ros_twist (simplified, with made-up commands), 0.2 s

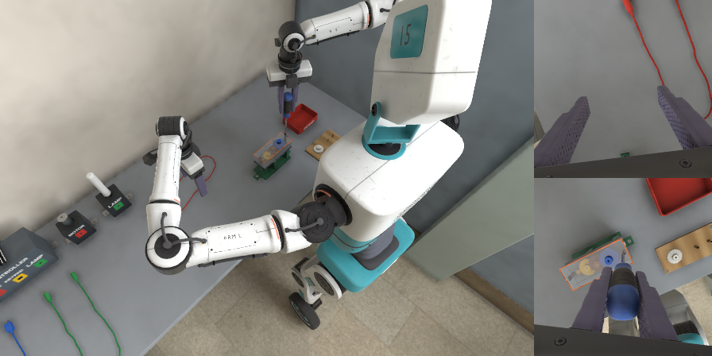R 433 -21 262, -1 1 -100, -46 -89 -1, 29. L 426 367 185, 0 0 -100, 100 6 0, 87. Base. Camera -112 483 1006, 42 -32 -85, -62 -78 -2

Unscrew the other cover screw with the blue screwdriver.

right_twist: {linear: {x: 0.001, y: 0.000, z: -0.001}, angular: {x: 0.00, y: 0.02, z: -2.06}}
right_gripper: {position: 0.000}
left_twist: {linear: {x: 0.000, y: 0.000, z: 0.000}, angular: {x: 0.00, y: 0.00, z: 0.00}}
left_gripper: {position: 0.087}
cmd_vel: {linear: {x: 0.000, y: 0.000}, angular: {z: 0.00}}
